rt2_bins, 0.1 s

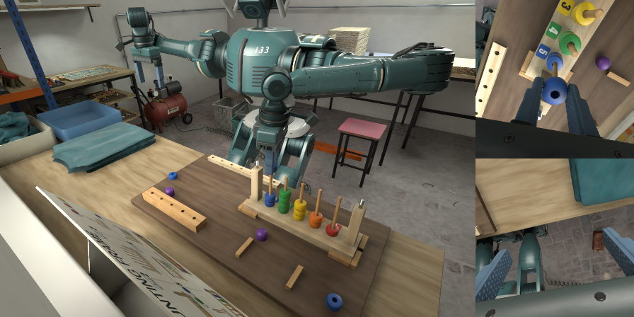R 286 -321 282, 0 0 -100, 0 -100 0, 110. L 370 258 169, 0 -1 -100, 96 27 0, 28. Base. Camera 848 534 530, -66 -53 -52, -61 79 -3

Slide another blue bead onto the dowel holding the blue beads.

0 128 128 128 128 128 128 0 128 128 123 128 128 128 201 128 128 128
